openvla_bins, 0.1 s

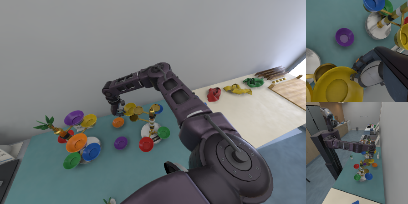R -183 68 649, 46 29 84, -68 73 12, 0, tips 13 35 104, 19 46 105, 5 43 104, -8 36 47, -18 35 43. Base. Head -36 49. Camera 761, 0 -65 -76

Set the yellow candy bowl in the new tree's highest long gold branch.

129 129 128 125 128 136 0 128 128 128 128 128 128 128 128 128 128 128 128 128 128 128 128 128 128 128 128
